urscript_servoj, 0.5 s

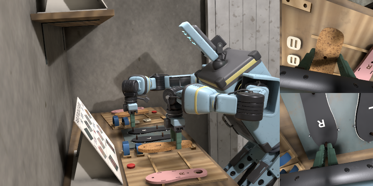R joints 121 19 -81 76 86 -97 56, 599 -94 58, 0 0 -100, 0 100 0, 8. L joints 134 63 -94 115 96 -92 55, 469 311 76, 0 0 -100, -6 100 0, 58. Torso joints 305. Base. Camera 793 1574 559, -14 -97 -19, -99 16 -6
servoj([2.1195, 0.3281, -1.4205, 1.3213, 1.4981, -1.6951, 0.9826]) # right
rq_move(236) # right
servoj([2.3359, 1.0961, -1.6457, 2.0073, 1.6748, -1.6139, 0.9671]) # left
rq_move(120) # left
set_torso([0.305])
set_base([0.000, 0.000, 0.0000])

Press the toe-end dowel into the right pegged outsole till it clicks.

servoj([2.1121, 0.3287, -1.4233, 1.3228, 1.4927, -1.6883, 0.9828]) # right
rq_move(254) # right
servoj([2.3425, 0.8956, -1.6452, 2.0262, 1.7027, -1.5820, 1.1838]) # left
rq_move(134) # left
set_base([0.000, 0.000, 0.0001])
